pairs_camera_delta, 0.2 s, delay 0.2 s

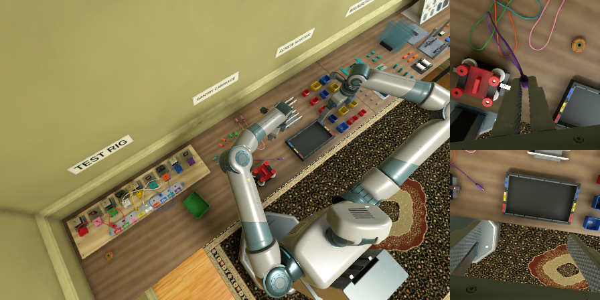R 520 -185 1119, 0 40 91, 81 -54 24, 128. L 251 -69 1235, 0 39 92, 43 -83 35, 11. Base. Camera 1353, 0 -40 -92

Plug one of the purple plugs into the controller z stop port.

R: position x=+0 y=+0 z=+0 rotation rx=+0.1 ry=+0.0 rz=+0.0 | L: position x=-20 y=-24 z=-104 rotation rx=+7.7 ry=-9.6 rz=+3.8 grip=-11 | base forward=+0 left=+0 turn_left=+0.0
